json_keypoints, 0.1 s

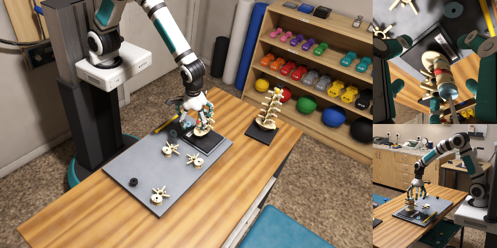R 564 -20 171, 2 18 -98, 13 97 19, 110, tips 0 -63 147, 60 -19 147, 37 50 146, -37 51 146, -60 -19 146. Base. Camera 943 -790 921, -35 65 -68, 84 54 8
{"arm": {"points": [561.4, -42.5, 288.5, 555.8, -83.7, 158.5, 572.5, 42.9, 182.7], "thumb": [0.0, -62.9, 146.8], "index": [59.6, -19.0, 146.8], "middle": [37.0, 50.5, 146.3], "ring": [-37.1, 51.4, 146.4], "little": [-59.5, -19.0, 146.4]}, "base": [0.0, 0.0, 0.000]}

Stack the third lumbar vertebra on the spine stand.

{"arm": {"points": [566.9, -44.2, 287.6, 561.3, -85.3, 157.6, 578.0, 41.3, 181.8], "thumb": [0.0, -63.1, 146.8], "index": [60.0, -19.0, 146.8], "middle": [37.3, 50.7, 146.3], "ring": [-35.9, 50.3, 146.5], "little": [-59.9, -19.0, 146.4]}, "base": [-0.2, -0.2, 0.000]}
